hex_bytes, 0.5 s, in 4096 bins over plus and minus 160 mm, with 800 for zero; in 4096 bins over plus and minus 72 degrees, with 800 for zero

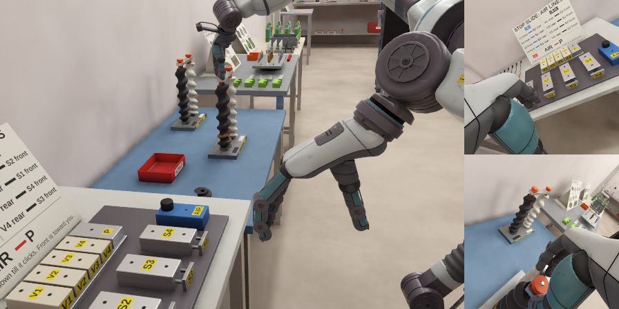R -54 324 1528, 1 100 0, -13 0 99, 46, tips 22 25 153, 33 91 154, 9 91 155. L 108 335 504, 0 100 0, 100 0 0, 119, tips 22 14 152, 30 -130 154, 6 -130 154. Base. Camera 664, -1 40 92, 100 4 0

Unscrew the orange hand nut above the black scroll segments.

7FE7FF7EF800800800B7C8008567FF8007AC800800795804800800800800800800000800800800800800800800800800800800800
